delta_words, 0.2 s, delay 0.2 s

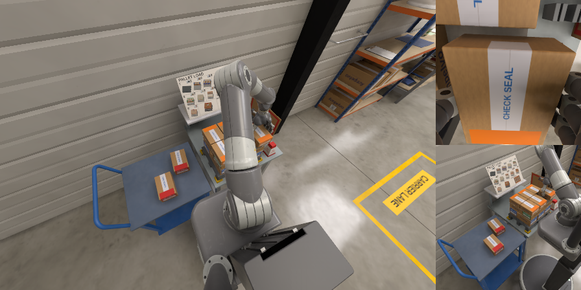R 285 781 630, 8 99 -13, 89 -1 46, 108, tips 0 -69 176, 30 63 178, 0 63 178, -30 63 178. Base. Camera 1079, 0 82 57, 100 0 0

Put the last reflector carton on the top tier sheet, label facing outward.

R left 5 down 31 away 6 tipaway 0 close 15t500523500i500487500m500484500r500485500 B500500500
